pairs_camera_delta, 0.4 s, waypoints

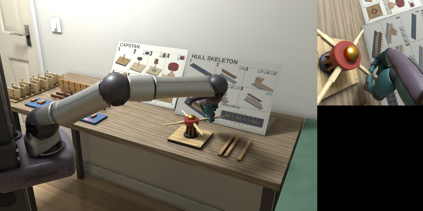R 204 57 1294, 24 82 51, -26 -45 85, 0, tips 18 34 107, 19 53 108, 7 44 67, -10 41 60, -21 40 54. Base. Camera 1439, -1 -92 -40

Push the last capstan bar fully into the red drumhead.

position x=-21 y=+2 z=-5 rotation rx=+0.0 ry=-0.4 rz=+0.1 grip=+1 thumb thumb_x=+0 thumb_y=+3 thumb_z=-1 index index_x=+1 index_y=-4 index_z=-2 middle middle_x=+0 middle_y=+0 middle_z=-1 ring ring_x=+0 ring_y=+0 ring_z=+0 little little_x=+0 little_y=+0 little_z=-1 | base forward=+0 left=+0 turn_left=+0.0
